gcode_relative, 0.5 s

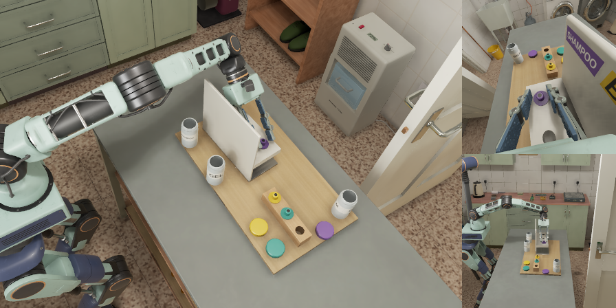R 667 -187 138, 5 -74 -67, -100 -6 0, 37. Base. Camera 110 -702 1142, 36 42 -83, 83 -55 8

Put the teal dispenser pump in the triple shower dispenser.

G91 G1 X9.8 Y-17.8 Z48.7 A0.5 B0.0 C4.9 S37.5
